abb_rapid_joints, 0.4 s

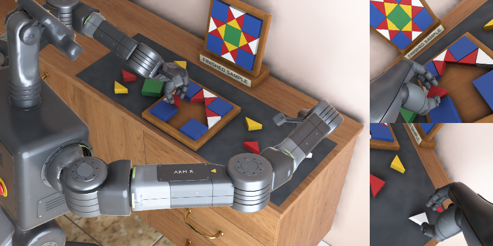R joints 100 40 -100 54 121 -53 -45, 682 -278 55, 0 0 -100, 66 75 0, 33, tips 15 23 124, 23 71 126, 6 71 125, -10 40 66, -22 39 59. L joints 96 30 -94 112 48 -88 94, 525 77 55, 0 0 -100, -98 -18 0, 18, tips 15 -31 124, 24 -64 126, 6 -64 125, -10 -42 58, -22 -41 52. Torso joints 170. Camera -265 -960 1292, 43 54 -72, 78 -63 0
T_ROB_R: MoveAbsJ [100.1,39.8,-99.7,54.0,121.3,-52.9,-45.0], vmax, fine, tool0;
T_ROB_R: g_MoveTo 33.1;
T_ROB_R: Set_thumb [15.0,22.8,124.1];
T_ROB_R: Set_index [23.4,70.6,125.8];
T_ROB_R: Set_middle [6.2,71.3,125.5];
T_ROB_R: Set_ring [-9.8,40.2,65.9];
T_ROB_R: Set_little [-21.6,39.0,59.5];
T_ROB_L: MoveAbsJ [96.4,29.9,-93.8,111.6,47.6,-88.1,94.5], vmax, fine, tool0;
T_ROB_L: g_MoveTo 18.0;
T_ROB_L: Set_thumb [14.9,-30.9,124.2];
T_ROB_L: Set_index [23.6,-63.6,125.5];
T_ROB_L: Set_middle [6.0,-64.1,125.0];
T_ROB_L: Set_ring [-9.7,-42.0,57.5];
T_ROB_L: Set_little [-21.6,-40.9,52.1];
Set_torso [170.5];

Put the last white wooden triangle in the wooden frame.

T_ROB_R: MoveAbsJ [99.6,39.6,-99.5,52.9,121.2,-52.9,-45.6], vmax, fine, tool0;
T_ROB_R: g_MoveTo 33.2;
T_ROB_R: Set_thumb [14.5,22.3,124.6];
T_ROB_R: Set_index [23.4,70.8,125.8];
T_ROB_R: Set_middle [6.1,71.4,125.4];
T_ROB_R: Set_ring [-9.8,40.4,65.7];
T_ROB_R: Set_little [-21.0,38.9,58.7];
T_ROB_L: g_MoveTo 3.0;
T_ROB_L: Set_thumb [15.2,-37.1,122.5];
T_ROB_L: Set_index [22.9,-60.0,124.6];
T_ROB_L: Set_middle [6.0,-61.3,124.0];
T_ROB_L: Set_ring [-9.8,-41.4,58.1];
T_ROB_L: Set_little [-21.1,-40.4,52.4];
